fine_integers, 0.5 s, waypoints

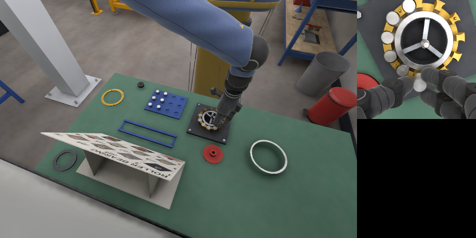R 621 -29 84, 0 0 -100, -78 63 0, 8, tips 0 -16 177, 15 15 178, -15 16 178. Base. Camera 1048 -172 707, -56 -6 -83, -11 99 0
62086,-2945,8353,13472,-28334,-41,822,0,-1551,17711,1517,1491,17815,-1517,1551,17843,0,0,0

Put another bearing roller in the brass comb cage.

62041,-3009,7745,13594,-28365,-57,0,0,-1137,17572,1517,1176,17697,-1517,1148,17708,0,-4,0
